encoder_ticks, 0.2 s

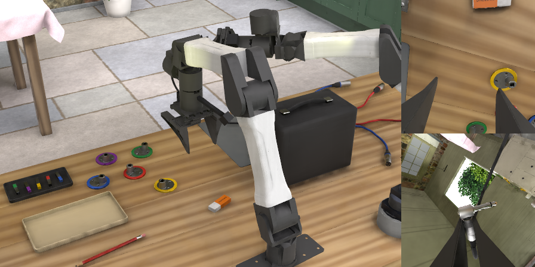R joints 43 47 50 -1 93 -43, 603 148 253, 76 64 -11, -52 51 -69, 13. L joints 1 23 78 78 90 1, 397 294 116, 2 0 -100, 0 100 0, 75. Camera -696 940 924, 73 -43 -52, -52 -85 -2
2533,2586,2621,2032,3102,1555,13,2056,2310,2932,2936,3070,2058,75

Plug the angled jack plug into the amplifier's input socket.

2527,2584,2624,2082,3081,1538,3,2056,2310,2932,2936,3070,2058,75
